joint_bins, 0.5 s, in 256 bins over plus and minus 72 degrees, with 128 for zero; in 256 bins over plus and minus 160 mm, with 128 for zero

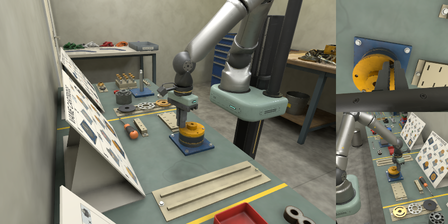R joints -61 40 -46 114 42 44 156, 462 194 79, 0 0 -100, 24 -97 0, 7. Torso joints 515. Base. Camera 816 794 447, -40 -81 -42, -90 44 2

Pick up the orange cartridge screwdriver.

128 128 128 128 128 128 129 51 128 128 128 128
